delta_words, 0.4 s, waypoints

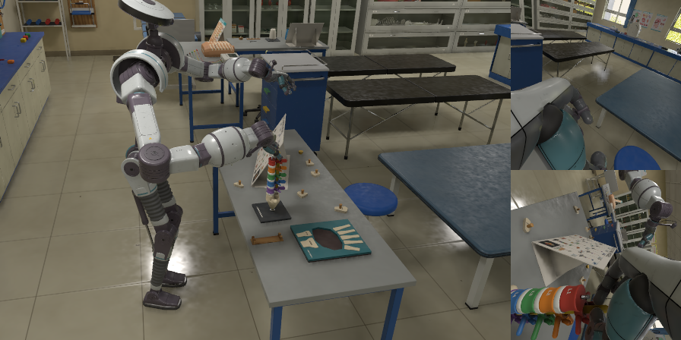R 138 906 1884, 61 75 24, -26 -9 96, 0, tips 25 42 134, 28 69 136, 9 55 80. L 237 814 2508, 65 71 -29, -40 -1 -92, 31, tips 24 -23 135, 24 -94 137, 9 -54 93. Base. Camera 1210, 2 46 89, 100 -3 0

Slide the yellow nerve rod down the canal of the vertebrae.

R right 0 open 3t500498500i500503500m500500501 L open 1t500500500i500500499m500500500 B500500500
